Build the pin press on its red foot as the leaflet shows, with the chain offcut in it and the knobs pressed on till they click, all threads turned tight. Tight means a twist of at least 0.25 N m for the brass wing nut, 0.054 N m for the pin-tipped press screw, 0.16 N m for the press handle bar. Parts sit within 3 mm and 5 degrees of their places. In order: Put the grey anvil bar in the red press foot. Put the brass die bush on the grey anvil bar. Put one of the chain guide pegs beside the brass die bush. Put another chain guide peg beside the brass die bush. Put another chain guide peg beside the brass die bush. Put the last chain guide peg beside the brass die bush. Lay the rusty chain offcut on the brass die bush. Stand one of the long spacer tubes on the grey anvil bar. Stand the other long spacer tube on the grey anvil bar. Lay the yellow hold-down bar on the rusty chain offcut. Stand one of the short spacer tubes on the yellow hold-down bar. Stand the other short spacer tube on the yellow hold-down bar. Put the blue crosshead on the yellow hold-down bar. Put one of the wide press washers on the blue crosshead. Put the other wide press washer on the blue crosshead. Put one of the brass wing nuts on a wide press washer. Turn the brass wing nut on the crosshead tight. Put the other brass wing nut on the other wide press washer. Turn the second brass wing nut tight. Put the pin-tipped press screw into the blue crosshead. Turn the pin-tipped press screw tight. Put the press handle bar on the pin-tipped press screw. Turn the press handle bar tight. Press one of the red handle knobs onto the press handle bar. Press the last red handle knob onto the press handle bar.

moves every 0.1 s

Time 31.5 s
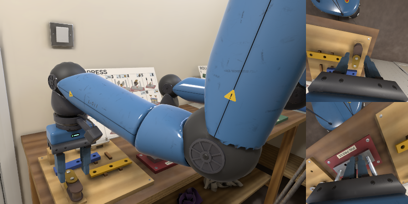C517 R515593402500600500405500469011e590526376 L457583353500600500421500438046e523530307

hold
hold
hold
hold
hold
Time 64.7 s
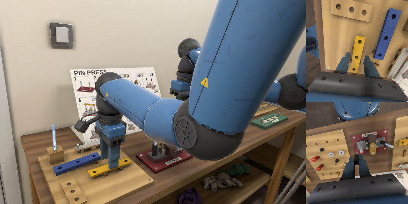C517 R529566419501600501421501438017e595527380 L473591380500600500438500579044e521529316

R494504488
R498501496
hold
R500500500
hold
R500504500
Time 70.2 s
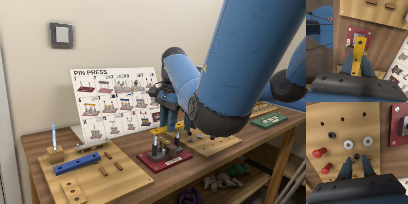C517 R546592452500600500421500438032e597525391 L516573407500600500438500579028e529526329

L499506500
hold
hold
hold
L500508500
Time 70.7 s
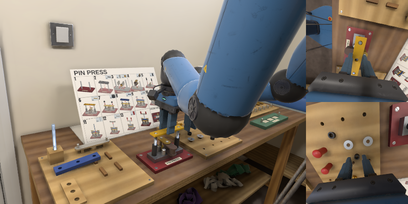C517 R546592452500600500421500438032e597525391 L516576407500600500438500579028e529526329

L500517500
L500521500
L500519500
L500510500
L500502500
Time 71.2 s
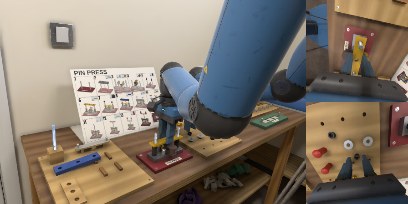C517 R546592452500600500421500438032e597525391 L516584408500600500438500579028e529527329

hold
hold
R500505500 L500501500500500500510
R500511499 L500501500500500500508
R500513499
R500511500500500501468
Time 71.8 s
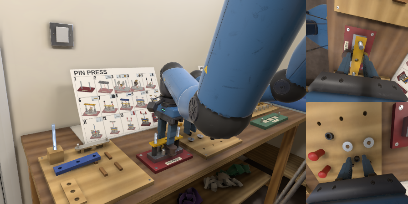C517 R546595451500600500421500438032e597525391 L516584408500600500438500579038e529527328

R500507500
hold
hold
R500500500
hold
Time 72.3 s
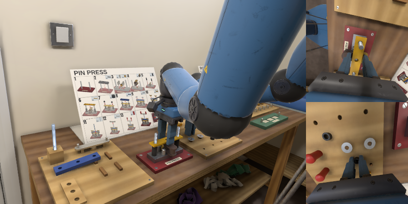C517 R546598451499600500421500438015e597525391 L516585408500600500438500579036e529527328

hold
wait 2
R497491497 L498490499
R493481491 L495478498500500500510
R485475480 L485469495
R476473468 L474466490500500499500
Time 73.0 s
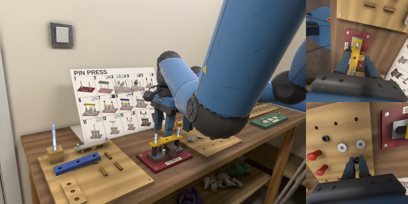C517 R541589445499600501421500438015e598526389 L511574406500600501438500579046e528527328

R470472462 L460478485501500499500
R468470460 L450496482501500499500
R468470459 L447510481500500499500
R467471459 L448517482500500499500
R466478458 L449520483501500499500
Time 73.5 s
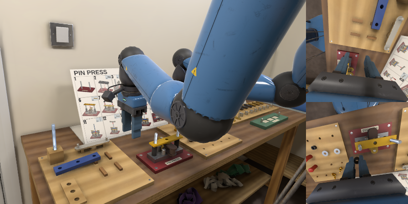C517 R524573422499600501421500438015e593526382 L484576396503600502439500579046e521527325

R465486456 L449520482
R466494456 L448520482501500500500
R468499459 L448520482501500499500
R475503469 L450519483
R484506480 L455518484501500500500
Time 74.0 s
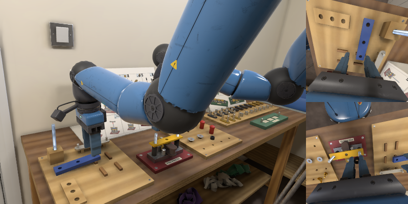C517 R508572401500600501421500438015e584524377 L456587385506600504439501579046e510524326

R493505491 L466513488
L477508492
L489504497
L497501499500500500500
hold
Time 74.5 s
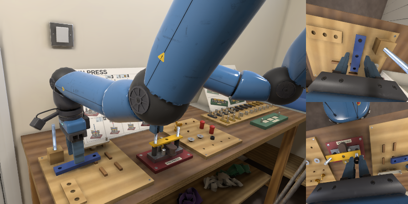C517 R507573400499600500421500438015e583523377 L448590382506600504439500579046e503522327

hold
R500504500
R500508500500500499500
R500506501
hold
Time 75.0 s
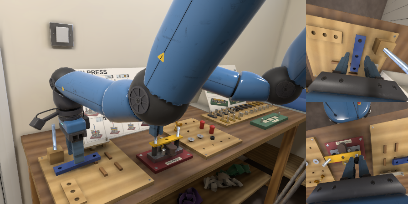C517 R507575400500600500421500438015e583523377 L448590382506600504439500579046e503522327

hold
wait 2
R500507500
R500515500
R500518500
R500516500
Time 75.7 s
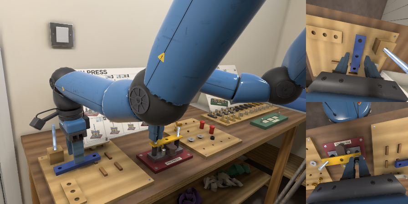C517 R507580400501600500421500438015e583523377 L448590382506600504439500579046e503522327

R500509500
hold
hold
R500501500500500500510
hold
hold
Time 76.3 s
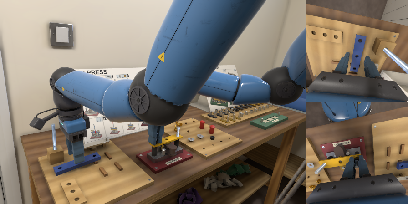C517 R507583400500600500421500438015e583523377 L448590382506600504439500579046e503522327

hold
hold
hold
R500494500
R500484500
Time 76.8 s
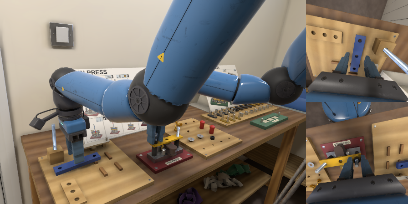C517 R507581400500600500421500438025e583523377 L447590382506600504439500579046e503522327

R501475500
R503470501
R514475509500500500506
R531488521
R543498529
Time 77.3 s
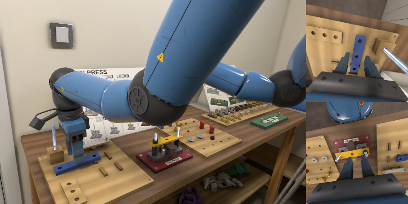C517 R516570407500600500421500438031e588525378 L447590382506600504439500579046e503522327

R548501533
R548504533
R547509532
R546514532 L500500500
R545520531
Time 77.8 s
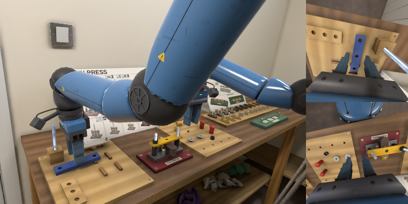C517 R542575425499600500421499438031e603529377 L448590382506600504439500579046e503522327

R544525530
R544527529
R542526529
R540524527
R533520523
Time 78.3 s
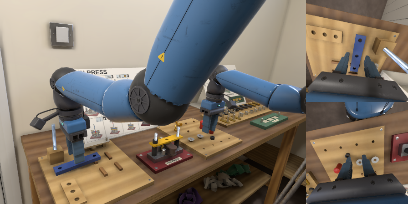C517 R564588441499600499421499438031e611530376 L448590382506600504439500579046e503522327

R524515517
R515509510
R506504504
hold
R500500500
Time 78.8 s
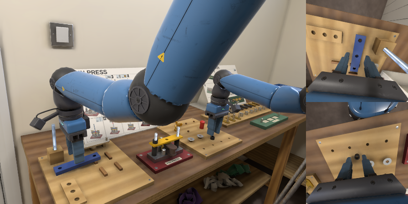C517 R570592445500600500421500438031e612530377 L448590382506600504439500579046e503522327

hold
R500503500
R500508499
R500511499
R500512500
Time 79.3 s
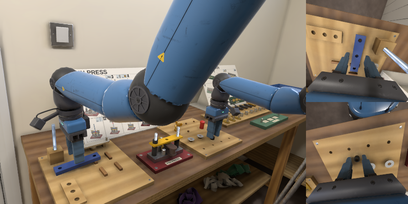C517 R570596445500600500421500438031e612530377 L448590382506600504439500579046e503522327

R500509500500500500468
R500505500
hold
hold
hold
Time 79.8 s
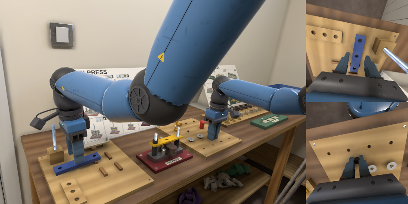C517 R570598445500600500421500438017e612530377 L448590382506600504439500579046e503522327

hold
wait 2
R496492497
R490483493
R478478485
R467476478
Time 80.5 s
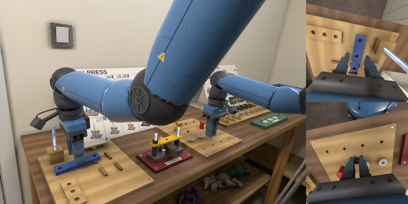C517 R564592441500600500421500438016e611530376 L448590382506600504439500579046e503522327

R460474474
R457473472
R457472471
R457473472
R458476473
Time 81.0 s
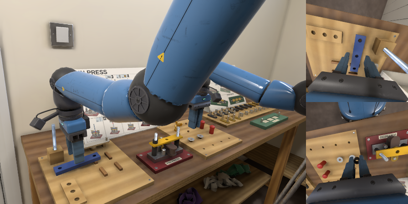C517 R541577426500600501421501438016e604529377 L448590382506600504439500579046e503522327

R461480474
R470491480
R480502487
R490504493
hold
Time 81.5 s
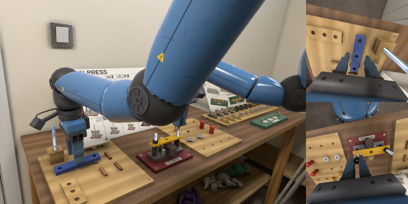C517 R527573416500600500421500438016e596528378 L448590382506600504439500579046e503522327

hold
hold
R500504501
R500507501
R500505500
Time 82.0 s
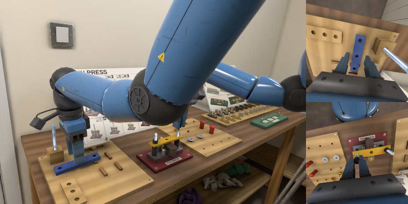C517 R527575416500600500421500438016e597528378 L448590382506600504439500579046e503522327

hold
hold
hold
R500507500
R500515500
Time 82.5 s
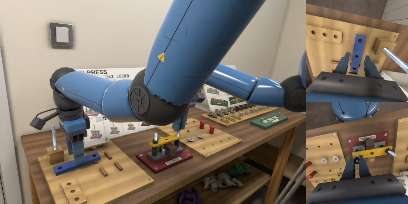C517 R527577416500600500421500438016e597528378 L448590382506600504439500579046e503522327

R500518500
R500516500
R500509500
hold
hold
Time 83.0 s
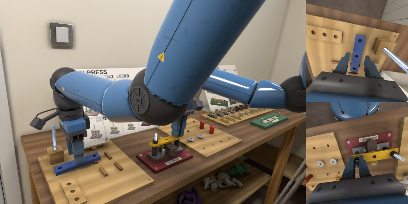C517 R527583416500600500421500438016e597528378 L448590382506600504439500579046e503522327

R500500500500500500510 L500506500
L500512500
L500513500
L500512500500500501460
L500508500500500501460
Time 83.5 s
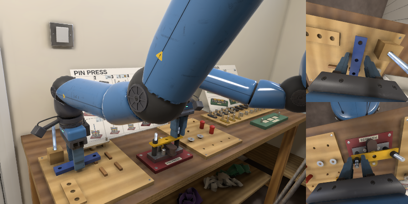C517 R527583416500600500421500438026e597528378 L448596382505600504439500579046e503521327

L500503500500500500460
hold
L500499499500500500463
hold
hold
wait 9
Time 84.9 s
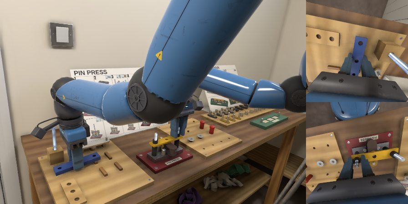C517 R527583416500600500421500438026e597528378 L447597382505600504439500579030e503521328

R500491500 L501489500
R501482500 L503480500
R502474500 L512476504
R504473503 L525474509
R515483516 L539474514500500501500
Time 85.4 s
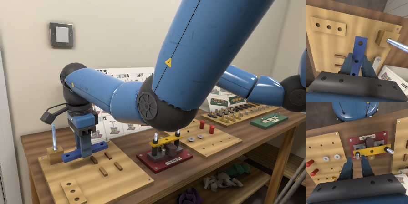C517 R528572418500600500422500438026e597528378 L455585385505600504438500579030e507523326

R526497528500500500515 L549476517499500501500
R528517530 L553478519499500501500
R524533526 L553478519499500501500
R521538522 L553479519
R518535519 L553479519499500500500
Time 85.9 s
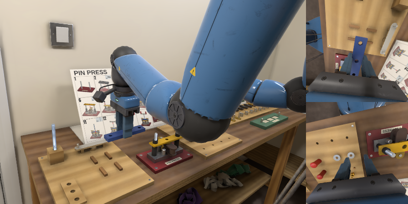C517 R541583432500600500421500438041e602529380 L481575395502600503439499579030e519527324

R513527515 L554483518499500501500
R509518510 L555487519499500501500
R505509505 L554493519
L549499518499500500500
L536505513
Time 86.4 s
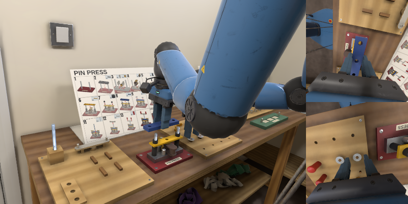C517 R545592437500600500421500438041e603529382 L512570406500600500439500579030e527526328

L522508508500500500500
L510506504
hold
hold
hold
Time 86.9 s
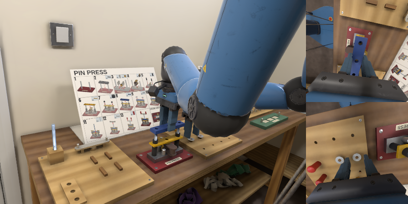C517 R545592437500600500421500438041e603529381 L516572407500600500438500579030e529526329

L500501500
L500503500
L500504499
L500504499
L500502500
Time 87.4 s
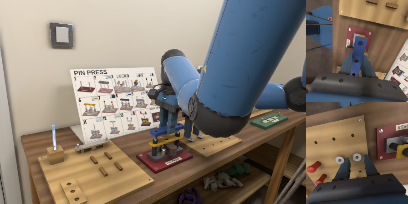C517 R545592437500600500421500438041e603529381 L516575407500600500438500579030e529526329

hold
hold
hold
L500503500
L500508500
L500510500
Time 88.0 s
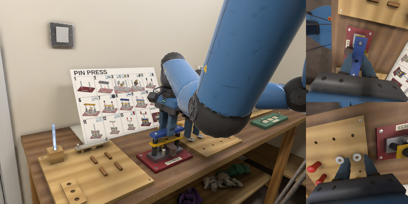C517 R545592437500600500421500438041e603529381 L516578408500600500438500579030e529526329

L500509500
L500505500
hold
hold
R500506500 L500500500500500500510
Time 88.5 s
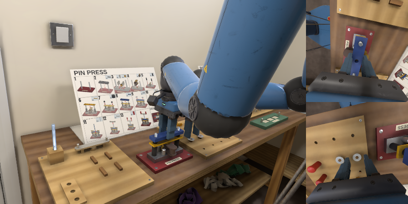C517 R545592437500600500421500438041e603529381 L516580408500600500439500579030e529526329

R500512500 L500500500500500500508
R500510500
R500505500500500500460
R500502500500500500460
R500501499500500500460
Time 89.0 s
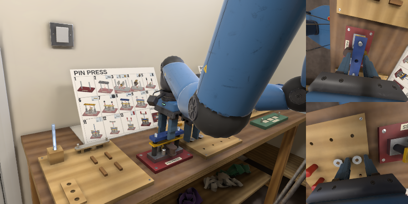C517 R545597437500600500421500438041e602528382 L516580408500600500439500579038e529526329

hold
R500500500500500500463
hold
hold
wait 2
L498490499500498500500
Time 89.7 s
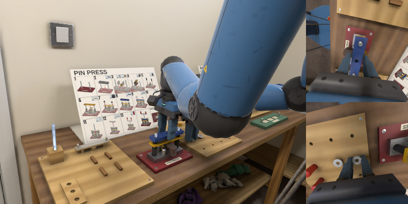C517 R545597437500600500421500438027e602528382 L516579407500600500438500579038e529526329

R500498499500501500500 L493480498500495500490
R498491497500503500500 L478478495500485500500
R495483495500506500500 L462480492500473500500
R489473489500513500500 L452486490500467500500
R482465483500520500500 L447492489500464500500
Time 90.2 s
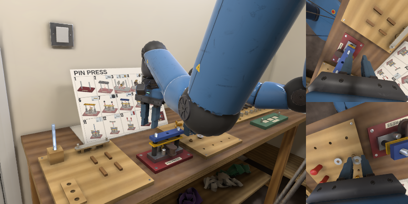C517 R541587433500600501413500451027e602529381 L498569403500600500411500545028e524526329

R478460480500525500500 L445494489500463501500
R476460478499528500500 L446494489499463501500
R474470475499531500500 L447494489499463500500
R472483474499533500500 L447494490500463500500
R470492473500534500500 L446495489500463501500
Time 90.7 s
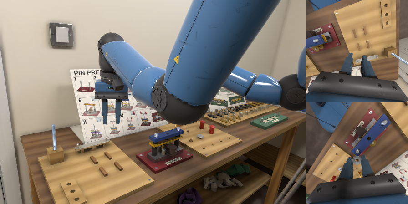C517 R527571419500600500400500508027e596527380 L468566397501600500404500474028e513523332

R470498472500534500500 L446495489500463501500
R470500472500535500500 L447494489500463501500
R471501473499535501500 L447494489500464501500
R473501475500532501500 L449495489500465500500
R476502477500529501500 L454496490500468500500
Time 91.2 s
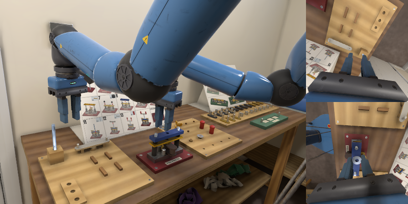C517 R511572404501600501425500566027e586525378 L438564390501600500443500418028e497516336

R482504483500522501500 L464497493500475501500
R488505489500514500500 L476498495500483501500
R495503495499507500500 L489499498500492501500
L498499500
R501499500 L501499500
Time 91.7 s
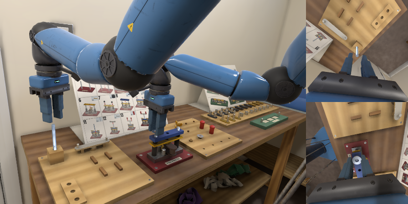C517 R507574400500600500438500579027e583523377 L429563388500600500463500407028e490511337

L501499500500500500500
hold
R500501500
R500504500
R500506500
